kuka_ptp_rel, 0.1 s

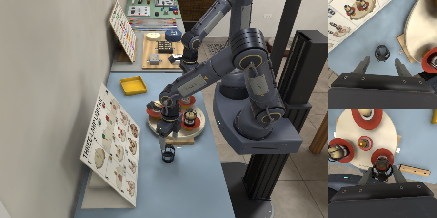R joints -69 22 -48 125 -3 48 8, 316 -100 175, 0 0 -100, 30 -96 0, 57. L joints 2 30 5 111 -32 45 -14, 425 211 104, -1 0 -100, -64 -77 0, 74. Torso joints 524. Base. Camera 504 967 854, -6 -79 -61, -100 5 2

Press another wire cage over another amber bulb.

R: PTP_REL {A1 1.18, A2 1.21, A3 0.80, A4 0.61, A5 0.78, A6 -1.83, A7 -0.71}
R: GRIP(44.4)
